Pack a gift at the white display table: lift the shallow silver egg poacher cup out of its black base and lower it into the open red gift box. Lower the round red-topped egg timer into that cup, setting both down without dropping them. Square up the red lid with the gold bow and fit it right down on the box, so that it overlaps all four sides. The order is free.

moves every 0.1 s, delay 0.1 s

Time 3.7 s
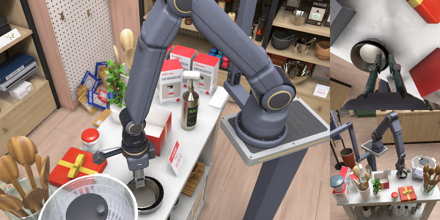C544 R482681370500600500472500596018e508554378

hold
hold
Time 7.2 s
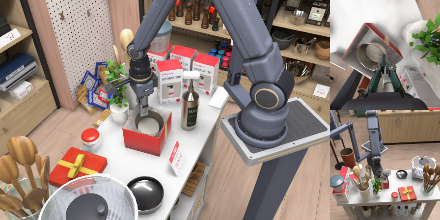C544 R483667424500600500455500589002e520549410

R500518500
R500514500
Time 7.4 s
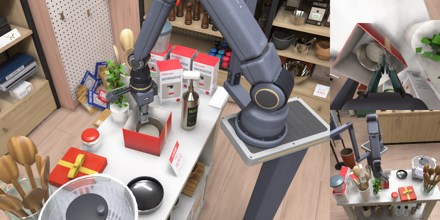C544 R483676423500600500455500589002e515553412

R500513500
R501508500
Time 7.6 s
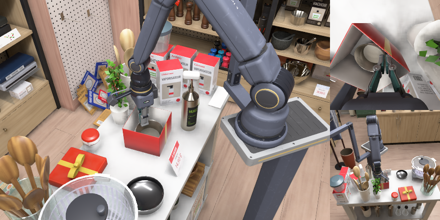C544 R483679423500600499455501589002e514555413

hold
hold
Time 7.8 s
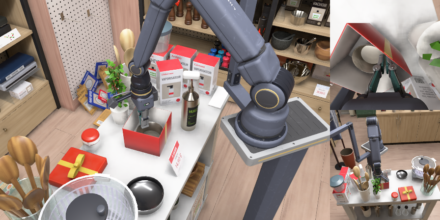C544 R483681423501600499455501589003e512556413

R500501500501500500510
R500501500501500500507
